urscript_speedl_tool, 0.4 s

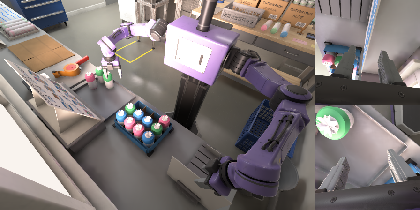R -249 648 764, 0 100 -1, 100 0 9, 75. L 179 538 140, -25 94 21, -64 0 -77, 45. Base. Camera 808, 4 77 63, 100 -5 0

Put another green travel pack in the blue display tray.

speedl(in_tool([0.132, -0.116, 0.008, 0.00, 0.00, 0.00]), a=5) # right
rq_move(51) # right
speedl(in_tool([0.000, 0.000, 0.000, 0.00, 0.00, 0.00]), a=5) # left
rq_move(134) # left
set_base([0.000, 0.000, 0.000])
